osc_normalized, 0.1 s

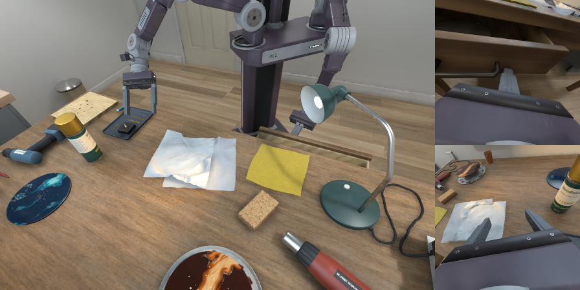R 241 -701 896, 75 -23 -61, -30 -95 0, 90. L 390 -123 648, 44 -75 -49, -86 -51 0, 0. Camera 940 -587 1351, -67 16 -72, 31 95 -8

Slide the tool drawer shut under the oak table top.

[0.001, 0.000, 0.002, 0.000, 0.000, 0.000, -0.64, 0.084, -0.086, 0.000, -0.011, -0.010, -0.004, 1.00]
